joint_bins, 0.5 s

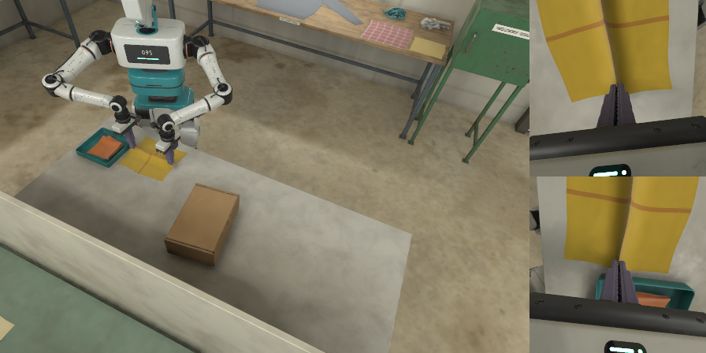R joints 73 34 -93 113 -109 81 17, 381 -98 33, 2 5 -100, 89 -45 0, 2. L joints 75 27 -90 86 -100 81 -58, 486 108 32, -3 -5 -100, -89 46 0, 2. Torso joints 403. Base. Camera 1690 448 1327, -65 7 -75, 3 100 7

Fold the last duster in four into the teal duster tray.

141 126 139 146 146 145 139 0 140 146 135 163 135 142 149 5 128 128 128 128
